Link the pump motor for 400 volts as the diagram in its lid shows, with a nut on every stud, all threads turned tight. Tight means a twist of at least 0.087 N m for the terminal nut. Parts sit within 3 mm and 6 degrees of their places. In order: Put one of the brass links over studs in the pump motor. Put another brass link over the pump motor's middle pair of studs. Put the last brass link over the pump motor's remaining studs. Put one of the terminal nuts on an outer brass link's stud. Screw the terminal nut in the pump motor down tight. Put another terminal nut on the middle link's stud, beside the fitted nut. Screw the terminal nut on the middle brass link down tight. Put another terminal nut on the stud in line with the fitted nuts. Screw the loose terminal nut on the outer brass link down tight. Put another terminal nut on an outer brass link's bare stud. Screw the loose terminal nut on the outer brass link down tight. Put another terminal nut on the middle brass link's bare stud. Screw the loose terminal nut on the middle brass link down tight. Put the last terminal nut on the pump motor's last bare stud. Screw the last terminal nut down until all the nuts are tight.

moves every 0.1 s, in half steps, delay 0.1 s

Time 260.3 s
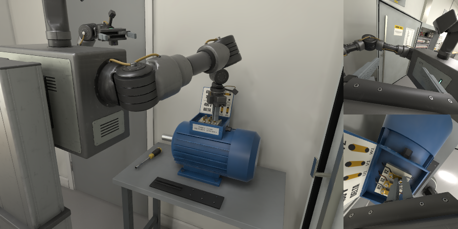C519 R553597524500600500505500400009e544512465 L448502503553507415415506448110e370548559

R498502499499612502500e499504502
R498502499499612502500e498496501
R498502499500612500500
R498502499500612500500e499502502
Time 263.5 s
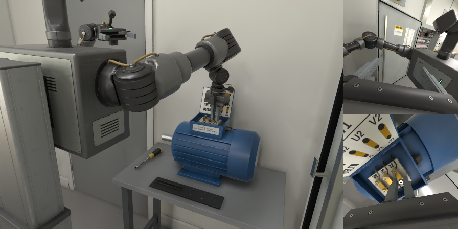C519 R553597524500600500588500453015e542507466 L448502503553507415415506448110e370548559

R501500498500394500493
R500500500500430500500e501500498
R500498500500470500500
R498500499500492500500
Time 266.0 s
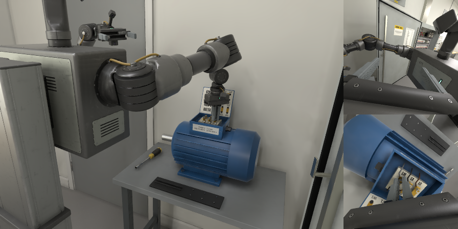C519 R553597524500600500401500487009e544512465 L448502503553507415415506448110e370548559

R498498499500616500500e501500498
R498498499500616500500e501500498
R498498499500614500500
R498498499500608500506
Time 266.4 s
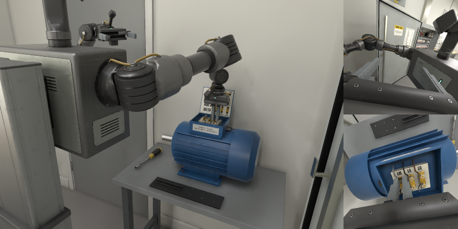C519 R553597524501600500431501572009e544513465 L448502503553507415415506448110e370548559

R498498499502572501500
R498498499502522501500
R501500498500462500500e495486503
R500500500500412500500
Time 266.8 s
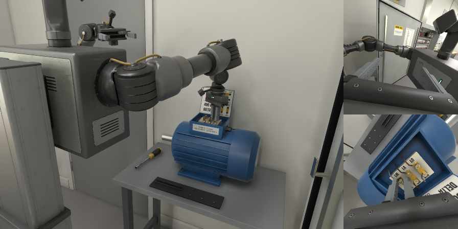C519 R553597524500600500438500579015e544514465 L448502503553507415415506448110e370548559

R500500500500388500500
R500500500500384500500
R500500500500386500500
R500498500500386500500
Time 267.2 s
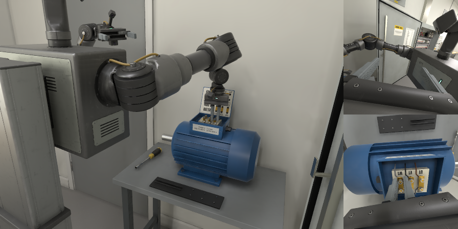C519 R553597524500600500400500508015e543510465 L448502503553507415415506448110e370548559

R498498499500386500500
R500498500500384500500e496490501
R500500500500384500500e500502500
R500502500500384500500e502508501
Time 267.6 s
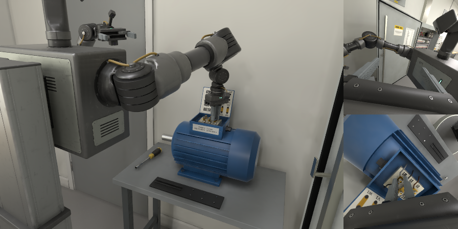C519 R553597524500600500427500431015e542508466 L447502503553507415415506448110e370548559

R501500498500386500500
R501500498500386500500e500498500
R500498500500384500500e500502500
R500500500500386500500e503504497
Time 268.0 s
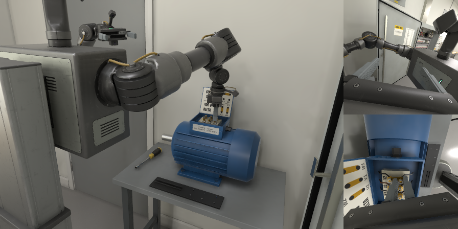C519 R553597524500600500512500401015e542508466 L447502503553507415415506448110e370548559

R500500500500384500500e501500498
R500500500500384500500e501500498
R500500500500384500500e501500498
R500498500500384500500e501500498
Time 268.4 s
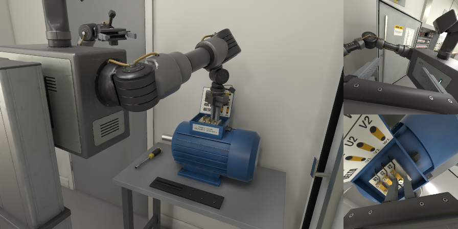C519 R553597524500600500576500434015e542508466 L448502503553507415415506448110e370548559

R500500500500384500500
R500500500500392500493e501498498
R500498500500430500500
R500500500502470501500
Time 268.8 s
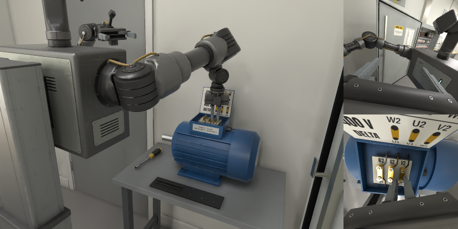C519 R553597524500600500600500500010e542508466 L448502503553507415415506448110e370548559

hold
hold
R498500499500500500497
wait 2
R498500499500546500500
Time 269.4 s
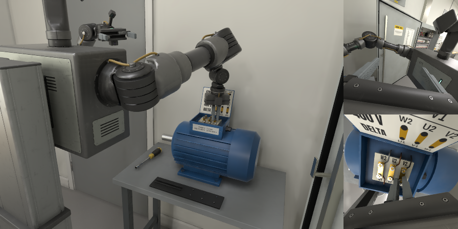C519 R553597524500600500600500504009e542507465 L448502503553507415415506448110e370548559

R498500499500594500500
R498500499500614500500
R498500499499618502500
R498500499499618502500e502512501
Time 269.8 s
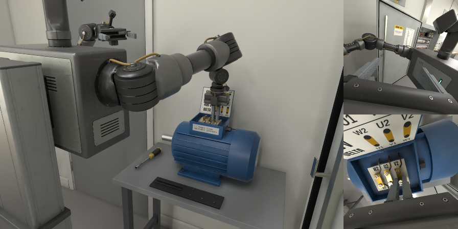C519 R553597524500600500576500436009e544512465 L448502503553507415415506448110e370548559

R498500499500616500500e497498503
R498500499500616500500e497496503
R498500499500614500500e500502500
R498500499500616500500e500502500
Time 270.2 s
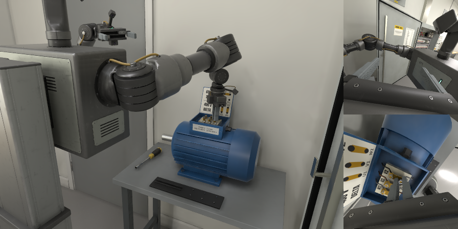C519 R553597524501600500493500400009e544512465 L448502503553507415415506448110e370548559

R498500499500618500500e500500500
R498500499500616500500e500500500
R498500499499616502500e500502500
R498500499499614502500e500500500
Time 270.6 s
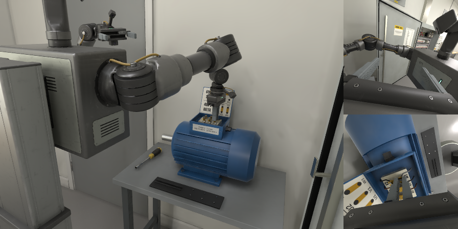C519 R553597524500600500421500439009e543512465 L448502503553507415415506448110e370548559

R498500499500614500500e500500500
R498500499500614500500e499502502
R498500499500614500500e500500500
R498498499500616500500e500498500
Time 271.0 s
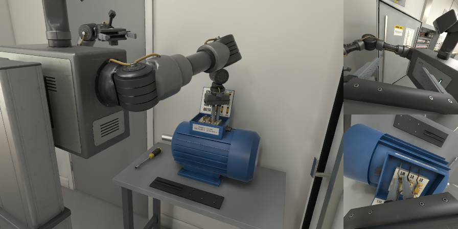C519 R553597524500600500400500507009e543512465 L448502503553507415415506448110e370548559

R500498500500616500500e500502500
R500498500500616500500
R500498500500608500506e502508499
R500498500502572501500
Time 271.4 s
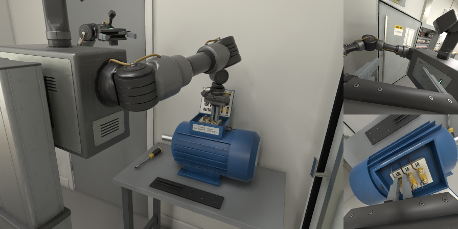C519 R553597524500600500443500582010e544513466 L448502503553507415415506448110e370548559

R500498500502524501500
R500500500500460500500
R500500500500412500500e494478500
R498500499500388500500
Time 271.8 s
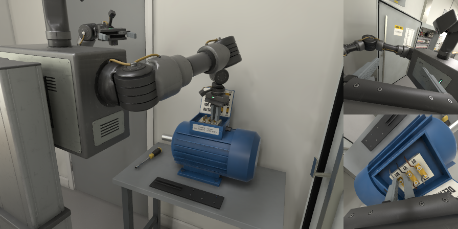C519 R553597524500600500424500565015e543511465 L448502503553507415415506448110e370548559

R498498499500384500500
R500500500500384500500
R500500500500384500500e496490501
R500500500500384500500
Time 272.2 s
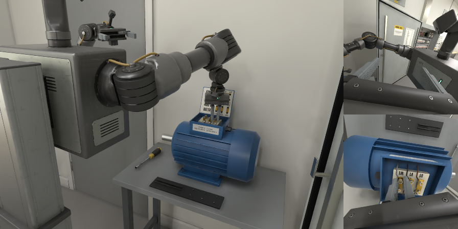C519 R553597524500600500401500487015e542508466 L448502503553507415415506448110e370548559

R501500498500386500500e500500500
R500500500500386500500e503504497
R500500500500384500500e503504497
R500500500500384500500
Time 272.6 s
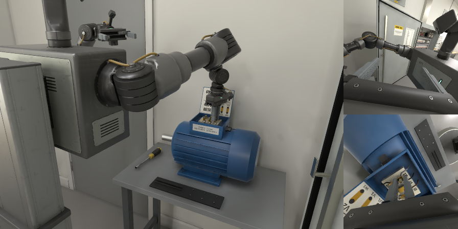C519 R553597524500600500444500417015e542508466 L448502503553507415415506448110e370548559

R500500500500386500500e500500500
R500498500500384500500e502504499
R501500498500386500500
R501500498500386500500e501498498
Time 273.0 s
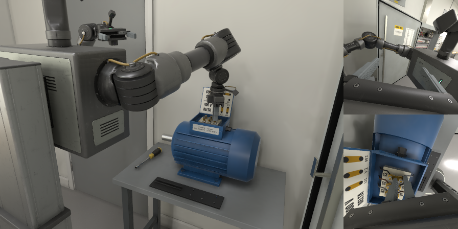C519 R553597524500600499533499406015e542507466 L448502503553507415415506448110e370548559

R500498500502384501500e502504501
R500500500502384501500e502502499
R500500500500384500500e500500500
R500500500500384500500e500500500
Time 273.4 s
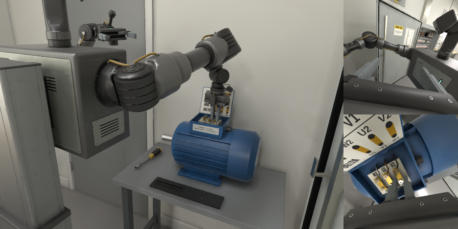C519 R553597524500600500592500462015e542507466 L448502503553507415415506448110e370548559

R500500500500392500493e499504502
R500500500500430500500
R500500500500472500500
R500498500500492500500
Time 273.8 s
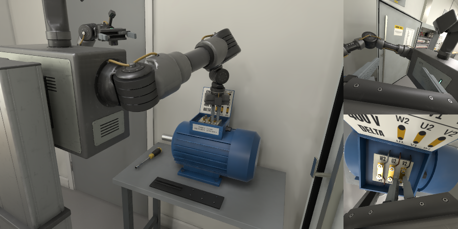C519 R553597524500600500600500503010e542508466 L448502503553507415415506448110e370548559

hold
hold
R498498499500500500497
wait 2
R498498499500548500500
R498498499500594500500
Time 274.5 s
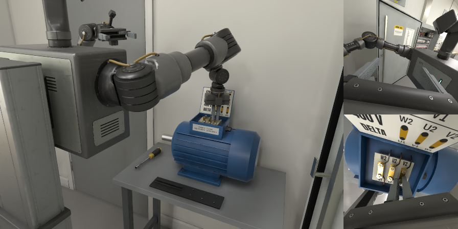C519 R553597524500600500600500501009e542508466 L448502503553507415415506448110e370548559

R498498499500614500500
R498498499500616500500
R498498499500616500500e505508495
R498498499500616500500e501498498
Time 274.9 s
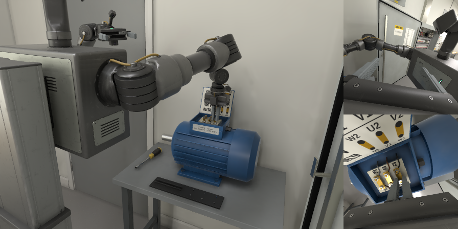C519 R553597524500600500569500428009e544512465 L448502503553507415415506448110e370548559

R498498499500614500500e498494501
R498498499500616500500
R498498499500616500500e503500497
R498498499500616500500e498494501
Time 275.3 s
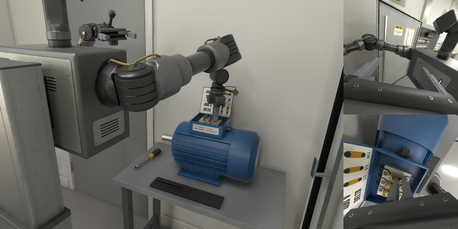C519 R553597524500600500493500400009e544512465 L448502503553507415415506448110e370548559

R498498499500616500500
R498498499500614500500e499502502
R498498499500616500500e498494501
R498498499500616500500e498494501
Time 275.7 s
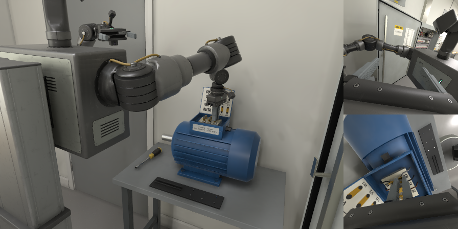C519 R553597524500600500421500439009e544512465 L448502503553507415415506448110e370548559

R498498499500616500500e500502500
R498498501500616500500e500500500
R498498501500616500500e501500498
R499498502500614500500e500502500
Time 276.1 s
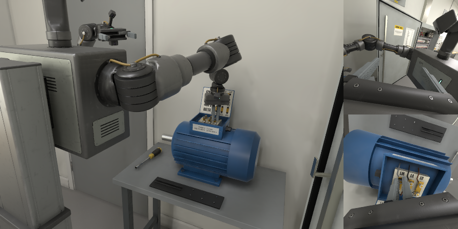C519 R553597524500600500404500528009e543512465 L448502503553507415415506448110e370548559

R500498500500614500500
R500498500500608500506e502506499
R500498500502572501500
R500498500502524501500
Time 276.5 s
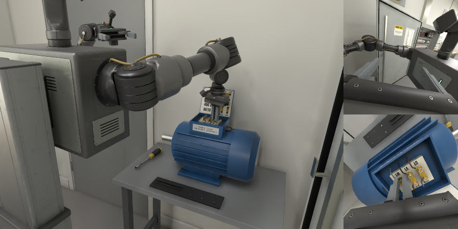C519 R553597524500600500446500584015e544513465 L448502503553507415415506448110e370548559

R500500500500462500500
R500500500500412500500e494478500
R500500500500388500500
R499498498500384500500
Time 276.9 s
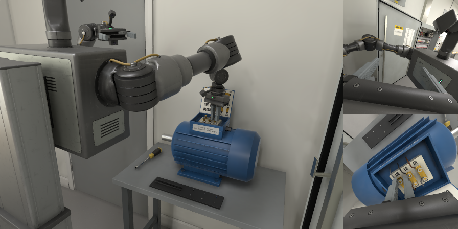C519 R553597524500600500418500557015e543510465 L448502503553507415415506448110e370548559

R498498499500386500500
R500500500500384500500
R502500501500384500500e498496499
R500500500500386500500e502506499
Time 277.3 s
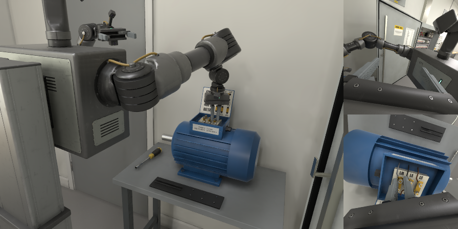C519 R553597524500600500406500466015e542507466 L448502503553507415415506448110e370548559

R501500498500386500500e502504499
R501500498500384500500e500500500
R500500500500386500500e501500498
R500500500500384500500e500500500
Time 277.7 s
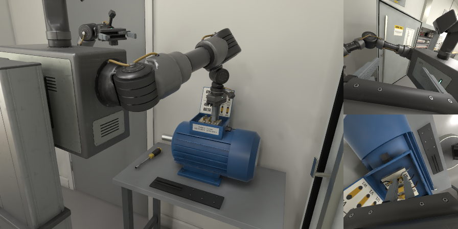C519 R553597524500600500461500408015e542508466 L448502503553507415415506448110e370548559

R500500500500384500500e500500500
R500500500500384500500e501500498
R500500500500384500500e501500498
R500498500500384500500e501500498
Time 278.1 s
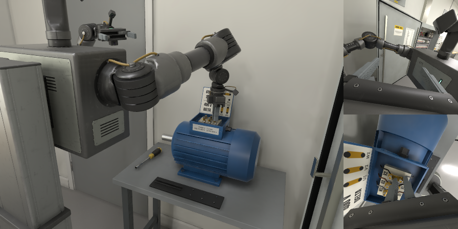C519 R553597524500600500533500406015e542508466 L448502503553507415415506448110e370548559

R500498500500386500500e501498498
R498500499500384500500e501498498
R500500500500384500500e501498498
R500500500500392500493e502504499
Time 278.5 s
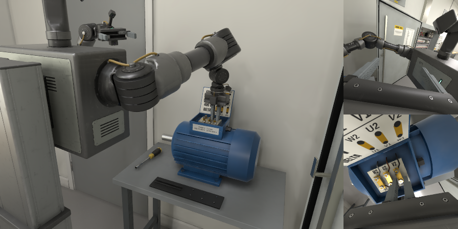C519 R553597524500600500592500461015e542508466 L448502503553507415415506448110e370548559

R500498500500428500500
R500500500500468500500
R500500500
hold
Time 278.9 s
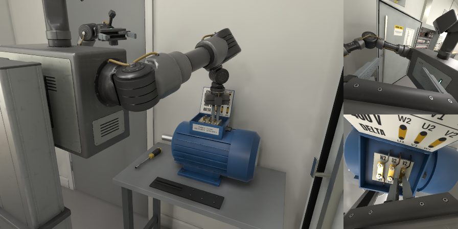C519 R553597524500600500600500504010e542508466 L448502503553507415415506448110e370548559

hold
R498500499500500500497
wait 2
R498500499500548500500
R498500499500594500500
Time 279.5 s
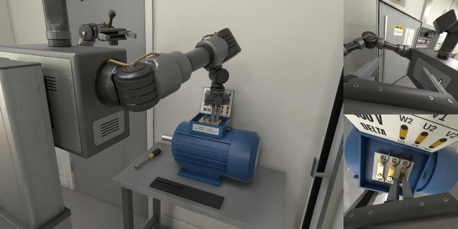C519 R553597524501600500600499492009e542508466 L448502503553507415415506448110e370548559

R498500499502614501500
R498500499502616501500e506516500
R498500499500616500500
R498500499500616500500e499504502
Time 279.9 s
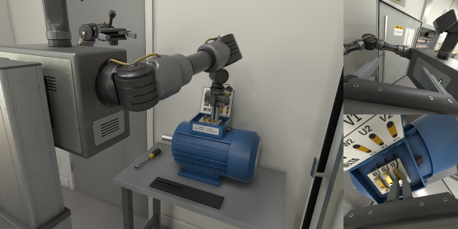C519 R553597524501600500553500415009e544512465 L448502503553507415415506448110e370548559

R498500499499616502500e498494499
R498500499499616502500
R498500499500616500500e500502500
R498500499500616500500e500498500
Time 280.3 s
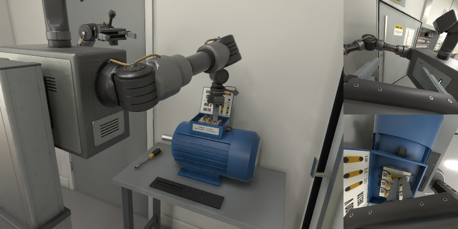C519 R553597524500600500482500402009e544512465 L448502503553507415415506448110e370548559

R498500499500616500500e498494501
R498500499500616500500
R498500499500614500500e500500500
R498500499499614502500e501498498
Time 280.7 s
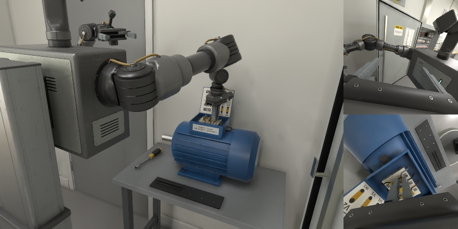C519 R553597524500600500415500448009e544512465 L448502503553507415415506448110e370548559

R498498499500614500500e500500500
R498498499500616500500e500502500
R498498499500616500500e501498498
R498498499500616500500e500502500
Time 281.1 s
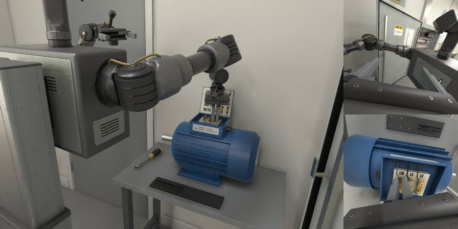C519 R553597524501600500407501537009e543512465 L448502503553507415415506448110e370548559

R498498499500616500500
R498498499500610500506e503506497
R498498499501572502500
R498498499502524501500
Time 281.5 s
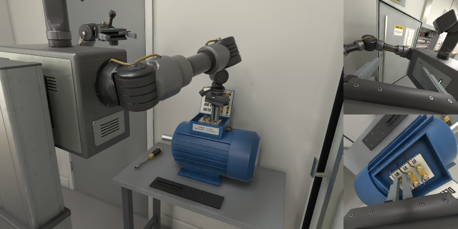C519 R553597524500600500446500584015e544513465 L448502503553507415415506448110e370548559

R501498498500464500500
R500500500500416500500e493480502
R500500500500392500500
R500500500500388500500
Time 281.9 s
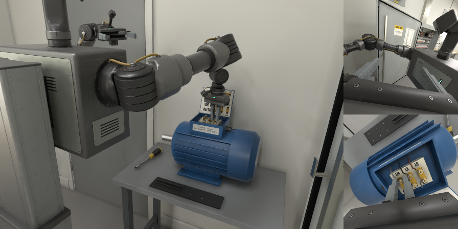C519 R553597524500600500409500541015e543510465 L448502503553507415415506448110e370548559

R500498500500390500500
R501500498500390500500e496490501
R500500500500390500500e498496499
R500500500500390500500e500500500
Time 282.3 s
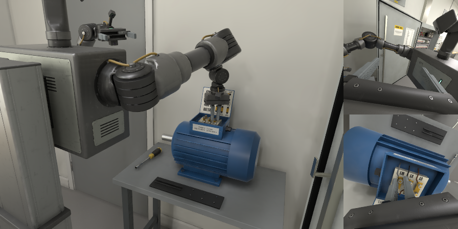C519 R553597524500600500404500472015e542508465 L447502503553507415415506448110e370548559

R500500500500390500500
R501500498500388500500e500500500
R498498499500388500500e503504497
R500500500500388500500e502506499
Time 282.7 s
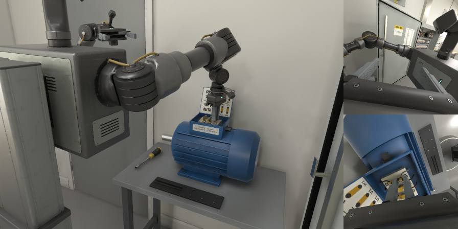C519 R553597524500600500454500411015e542508465 L447502503553507415415506448110e370548559

R500500500500390500500
R500500500500388500500e500500500
R500498500500388500500
R501500498500390500500e500500500
